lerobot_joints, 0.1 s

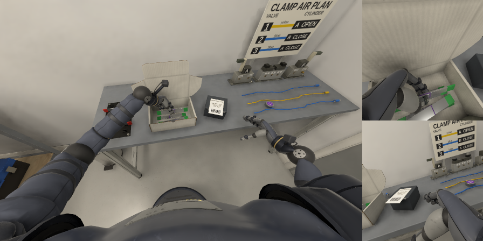R joints -33 24 34 120 82 -42 10, 402 -360 928, 46 68 -57, 88 -44 18, 96, tips 15 -12 123, 21 106 124, 4 106 125, -13 107 122, -28 104 102. L joints 46 20 -52 90 45 -71 68, 572 -11 914, -22 -54 -81, -96 -4 29, 1, tips 15 -38 124, 24 -54 126, 6 -55 125, -10 -43 56, -22 -42 50. Torso joints 734. Camera 122 -9 1436, 58 -7 -81, -12 -99 0
{"right_j1.pos": -33.0, "right_j2.pos": 23.7, "right_j3.pos": 33.8, "right_j4.pos": 120.0, "right_j5.pos": 82.2, "right_j6.pos": -42.3, "right_j7.pos": 9.5, "right_grip.pos": 100, "right_thumb_x.pos": 14.9, "right_thumb_y.pos": -12.0, "right_thumb_z.pos": 123.1, "right_index_x.pos": 21.1, "right_index_y.pos": 105.6, "right_index_z.pos": 124.2, "right_middle_x.pos": 3.9, "right_middle_y.pos": 106.3, "right_middle_z.pos": 125.3, "right_ring_x.pos": -12.5, "right_ring_y.pos": 106.7, "right_ring_z.pos": 121.6, "right_little_x.pos": -28.1, "right_little_y.pos": 104.4, "right_little_z.pos": 102.2, "left_j1.pos": 46.4, "left_j2.pos": 20.3, "left_j3.pos": -51.8, "left_j4.pos": 90.3, "left_j5.pos": 45.4, "left_j6.pos": -70.8, "left_j7.pos": 67.7, "left_grip.pos": 1, "left_thumb_x.pos": 14.7, "left_thumb_y.pos": -38.1, "left_thumb_z.pos": 123.9, "left_index_x.pos": 24.1, "left_index_y.pos": -53.8, "left_index_z.pos": 125.9, "left_middle_x.pos": 6.4, "left_middle_y.pos": -54.8, "left_middle_z.pos": 125.0, "left_ring_x.pos": -9.7, "left_ring_y.pos": -42.7, "left_ring_z.pos": 55.8, "left_little_x.pos": -21.9, "left_little_y.pos": -41.7, "left_little_z.pos": 50.5, "t1.pos": 734.2}

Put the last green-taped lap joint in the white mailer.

{"right_j1.pos": -33.0, "right_j2.pos": 23.7, "right_j3.pos": 33.9, "right_j4.pos": 120.0, "right_j5.pos": 82.3, "right_j6.pos": -42.4, "right_j7.pos": 9.5, "right_grip.pos": 100, "right_thumb_x.pos": 14.9, "right_thumb_y.pos": -12.0, "right_thumb_z.pos": 123.1, "right_index_x.pos": 21.1, "right_index_y.pos": 105.6, "right_index_z.pos": 124.3, "right_middle_x.pos": 3.9, "right_middle_y.pos": 106.3, "right_middle_z.pos": 125.3, "right_ring_x.pos": -12.6, "right_ring_y.pos": 106.7, "right_ring_z.pos": 121.6, "right_little_x.pos": -28.1, "right_little_y.pos": 104.3, "right_little_z.pos": 102.2, "left_j1.pos": 44.5, "left_j2.pos": 20.0, "left_j3.pos": -52.3, "left_j4.pos": 88.5, "left_j5.pos": 44.2, "left_j6.pos": -67.9, "left_j7.pos": 66.7, "left_grip.pos": 3, "left_thumb_x.pos": 14.7, "left_thumb_y.pos": -36.4, "left_thumb_z.pos": 123.9, "left_index_x.pos": 24.0, "left_index_y.pos": -55.3, "left_index_z.pos": 125.8, "left_middle_x.pos": 6.5, "left_middle_y.pos": -56.3, "left_middle_z.pos": 125.0, "left_ring_x.pos": -9.9, "left_ring_y.pos": -42.5, "left_ring_z.pos": 56.1, "left_little_x.pos": -21.4, "left_little_y.pos": -41.3, "left_little_z.pos": 50.8, "t1.pos": 734.2}
